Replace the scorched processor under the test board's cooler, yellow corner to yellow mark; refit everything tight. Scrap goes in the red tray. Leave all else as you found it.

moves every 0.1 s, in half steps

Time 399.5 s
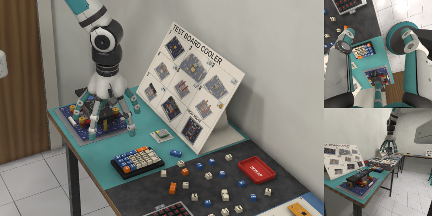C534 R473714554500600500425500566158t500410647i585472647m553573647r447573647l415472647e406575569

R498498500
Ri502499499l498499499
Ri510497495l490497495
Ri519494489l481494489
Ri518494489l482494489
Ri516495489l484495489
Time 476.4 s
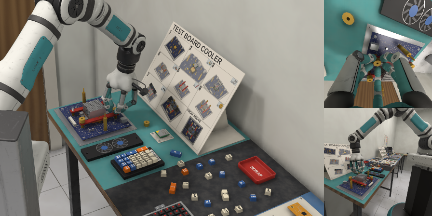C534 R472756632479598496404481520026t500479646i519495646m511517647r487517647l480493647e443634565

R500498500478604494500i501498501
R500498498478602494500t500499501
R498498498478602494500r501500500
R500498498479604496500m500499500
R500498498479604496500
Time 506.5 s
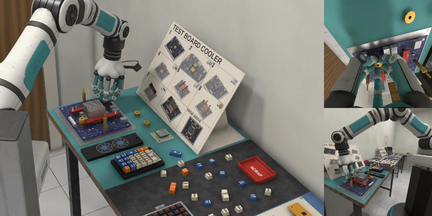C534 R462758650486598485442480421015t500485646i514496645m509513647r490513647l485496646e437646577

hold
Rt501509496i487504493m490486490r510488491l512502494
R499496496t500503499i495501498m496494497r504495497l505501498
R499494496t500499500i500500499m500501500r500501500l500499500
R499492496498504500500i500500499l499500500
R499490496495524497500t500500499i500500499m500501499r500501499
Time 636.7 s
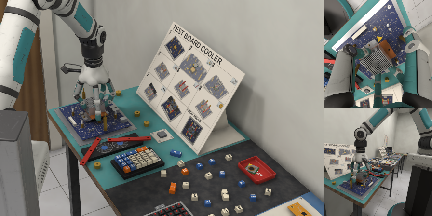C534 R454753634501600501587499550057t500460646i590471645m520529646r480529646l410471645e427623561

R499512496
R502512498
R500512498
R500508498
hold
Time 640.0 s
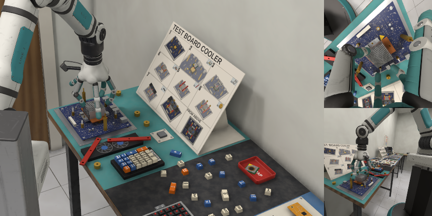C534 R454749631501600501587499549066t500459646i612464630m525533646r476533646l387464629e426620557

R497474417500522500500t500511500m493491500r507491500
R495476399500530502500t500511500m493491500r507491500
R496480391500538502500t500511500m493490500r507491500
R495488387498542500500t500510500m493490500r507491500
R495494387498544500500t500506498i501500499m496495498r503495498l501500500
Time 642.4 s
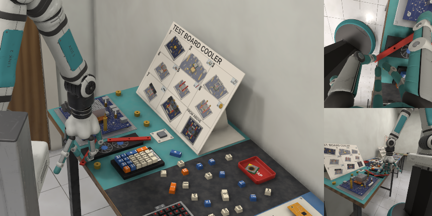C534 R452759572500600500596500473023t500480646i611464631m512516646r489516646l388464630e425607532

hold
R500506500
R500516500500502500500
R500522500
R500524498
R500520498
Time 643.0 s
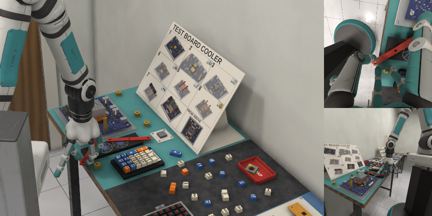C534 R452764572500600500596500472023t500480646i611464631m512516646r489516646l388464630e428609536

R500514498
hold
hold
hold
Rt500503500i502500498m498498500r502497500
Rt500504500m497497500r503496500
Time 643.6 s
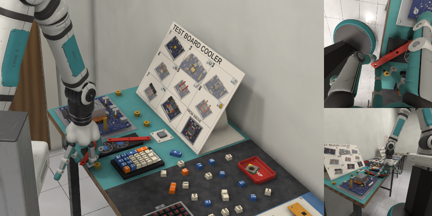C534 R452766572500600500596500472023t500481646i611464631m511516646r489516647l388464630e429610538

Rt500504500m497496500r503496500
Rt500504500i502499498m497496500r503496500
Rt500501500m500499500r500499500
Rt500509495i501499499m496494496r505493495l500501500
Rt500518488i498501502m491487490r509486489l503501503
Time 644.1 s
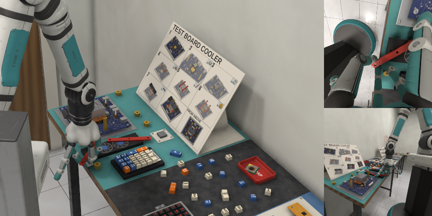C534 R452766572500600500596500472015t500484647i611464631m509513647r491513647l389464631e429610538

Rt500523484i495502505m488482486r512482486l506502505
Ri492502506l507502505
Ri493502506m490483488r510483488l506502505
Ri494502505r509483488l506502504
Ri494502504m491483488l506502504
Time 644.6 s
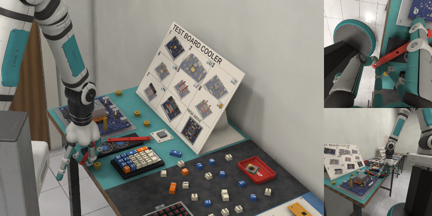C534 R452766572500600500596500472011t500486645i603466638m507512645r493512645l397467638e429610538

Ri496501503
R502494498i499500501l505502503
R502484498m492483488r508482488l506502503
R500468500
R499450504500502500500l505501502
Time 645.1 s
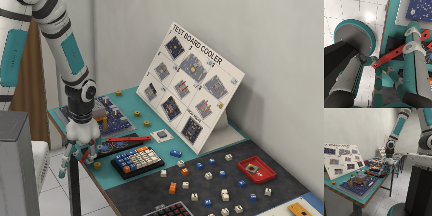C534 R452764572500600500596500472011t500486645i598468641m507512645r493512645l406470643e427608535

R497434517500510500500l504501502
R496424540500520500500
R494424560500528500500
R491434577500536500500
R490448588500542500500t500522485m493482488r507482488l501500500
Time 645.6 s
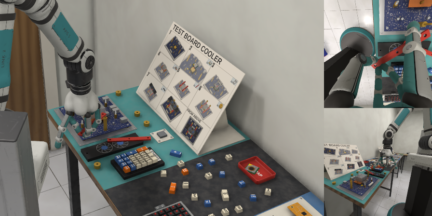C534 R450744584501600500588500453011t500486645i598468641m507512645r493512645l410471645e418604526

R489460594500544500500
R490474598500546500500
R490488600500548502500
R491510594502546502500m494482489r506482489
R492534579502540500500
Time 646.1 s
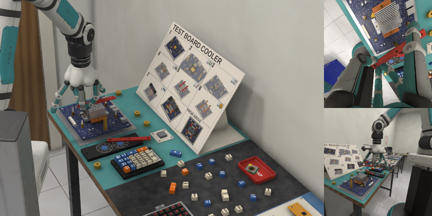C534 R447739610500600500561500421011t500486646i598468641m507511645r494511645l411471645e420609539

R493550555502528500500
R497554525
R501544504502504500500m495482489r505481489
R501528496
R501514496
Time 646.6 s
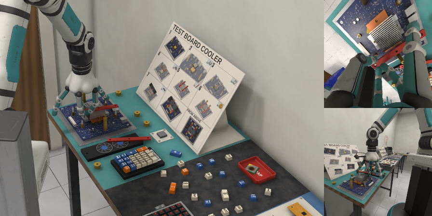C534 R446751618500600500550500413011t500486646i598468641m507511645r494511645l411471645e423615551

R500506498
hold
hold
Rm496481489r504481489
Ri505499496r503485492
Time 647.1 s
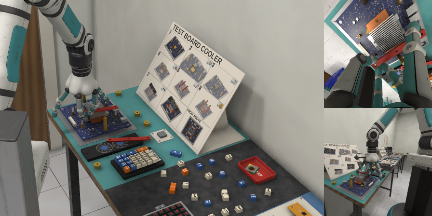C534 R446752618500600500550500414011t500485646i598468641m507511645r493511645l411471645e423615552

hold
Rm496484491
Ri505498496r503484492
hold
hold
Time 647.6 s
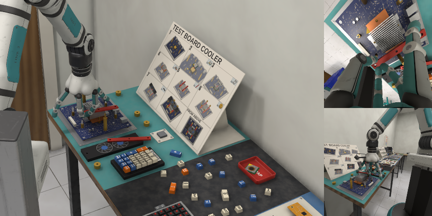C534 R446752618500600500550500414011t500486646i600468640m507512645r493512646l411471645e423615551

hold
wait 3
R502502498503500495500
R501508496505500493500
R501516496506500491500
R499524496506502491500
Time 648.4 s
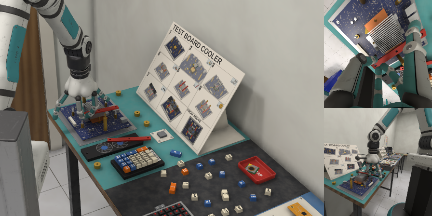C534 R447753617504600502550500413011t500486646i600467640m507512645r493512646l411471645e422615552

R499524496
R500520498
R502518500502500500500
R502518498
R502516498
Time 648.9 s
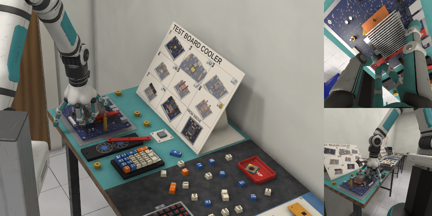C534 R447760617507600505549501413011t500486646i600467640m507512645r493512646l411471645e423617555

R502514498
R500508498i505498496
R500504498i505499496
Ri505498496
Ri505498496
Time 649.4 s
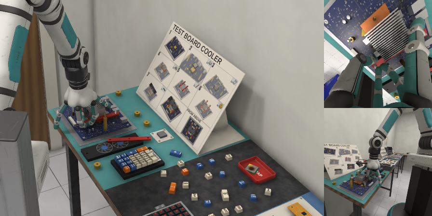C534 R447762618508600505549501413011t500486646i604466637m507512645r493512646l411471645e423618556

Rt500517489i503499497m496489493r504489494
Rt500506497i499500501m499496498r501496498
Rt500499500i497501502m501500500r499500500
Ri496502503r499500500
Ri498501502m501500500r499500500
Rt500500499i498501502m501501500r499501500
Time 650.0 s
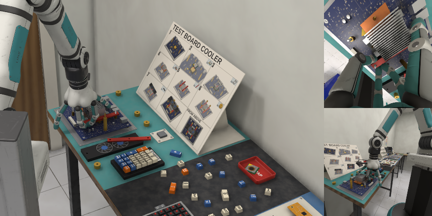C534 R447762617507600505549501413015t500483646i603467637m508513646r493513646l411471645e423618556

Rt500498500i499500501m502502500r498502500l498500499
R500498498500498500500t500498500i501500499
R500496498t500498500i501500499
R500484498t500500499
R502468498t500501500i501499499
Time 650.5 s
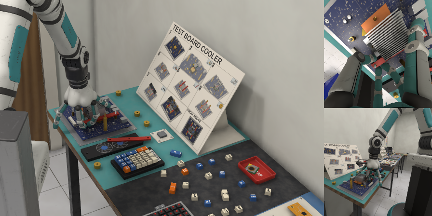C534 R447761618507600505550501413020t500481646i603468638m510515646r491515646l409471644e423618555

R505444497500492500500i503498497r499501500l497499499
R515428495498480498500t500499500i505498496m501501500r498501500l490496494
R531434490496454499500t500499500i504498497l487495492
R546446486494430499500t500498501i509497492m502501501l487496492
R558460484492418500500t500499501i507498494l490497493
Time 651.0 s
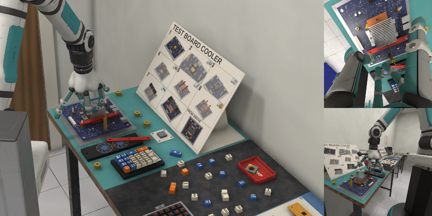C534 R451747616507600505569499428022t500481646i604466637m510516646r489516646l399467638e422612545

R560472484492414500500l491497493
R558482484494412499500i504499496r499500500
R558486484494410499500i503499497l496499496
R558492484494410499500
R558496484496412499500l499500499
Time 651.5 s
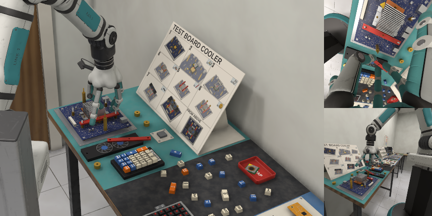C534 R468741612504600503600496508023t500480647i612464630m512516647r488516646l389464630e428612543

R558500484496412501500
R558502482496412501500
R558506484496412499500
R558510484496410499500
R558516484496408501500
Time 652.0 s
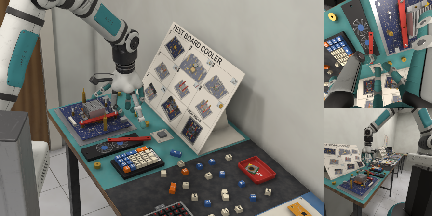C534 R484743608502600501562498578023t500480647i612464629m512516647r488516646l387464629e436615544

R560524484498408500500
R560536484498408500500
R554546483498416500500
R536554488498442500500
R519552494500468500500
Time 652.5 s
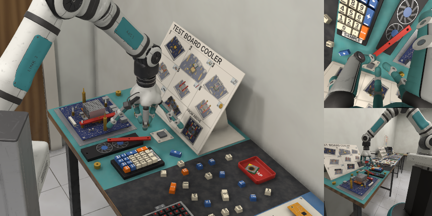C534 R498753605500600500492500600023t500480647i613464629m512516647r488516646l387464629e447623549

R505538497500486500500
R500522498
hold
hold
hold
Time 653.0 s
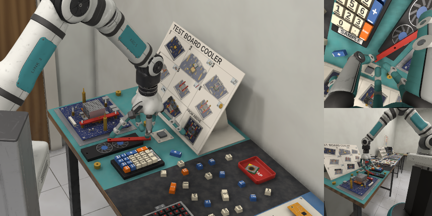C534 R499759604500600500486500599023t500480647i613464629m512516647r488516646l387464629e449626551

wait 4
R497498496
hold
hold
R498506498
R497516496502502500500
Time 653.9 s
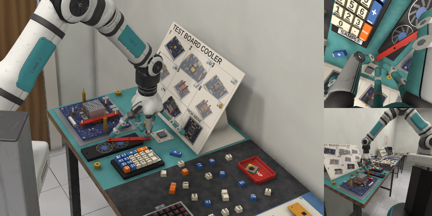C534 R499759604500600500486500599023t500480647i613464629m512516647r488516646l387464629e449626551

R499522496
R499522496
R500520498
R498514498
hold
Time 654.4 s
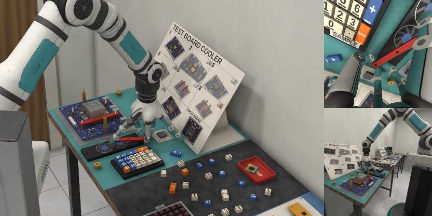C534 R498766604500600501487499599023t500480647i613464629m512516647r488516646l387464629e451628553

hold
R500498498
hold
Rt500502500m499499500r501499500
Rt500505500m497496500r502497500
Rt500505500
Rt500505500m497496500r503497500
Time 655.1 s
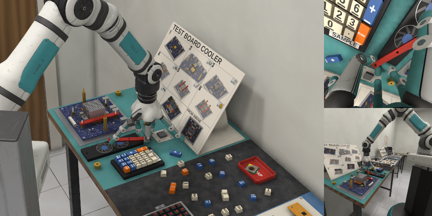C534 R498766604500600501487499599017t500484647i613464629m510514647r490514646l387464629e451628553

Rt500500499m500499499r503496500
Rt500506497i499500501m497495497r502497498
Rt500515491i496501504m492489492r506490493l505501504
Rt500523485i494502505m488483488r510485488l506502505
Rt500524484i494502505m489482487r510484488l506502505
